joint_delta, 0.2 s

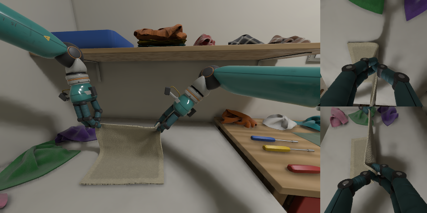R joints 68 31 -51 69 95 -65 40, 548 23 897, 1 66 -75, 100 -4 -2, 0, tips 0 -3 143, 12 3 147, -12 0 146. L joints 100 59 -109 76 -58 60 23, 542 259 907, -1 -18 -98, 100 -3 -1, 0, tips 0 4 145, 12 0 145, -12 -2 147. Torso joints 484. Base. Head 3 17. Camera 201 5 1085, 95 5 -30, 5 -100 0

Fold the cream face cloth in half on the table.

R500480501453502502467500t500528480i500473483m500475484 L479477506462503496483500t500469478i500524485m500526484 E501500
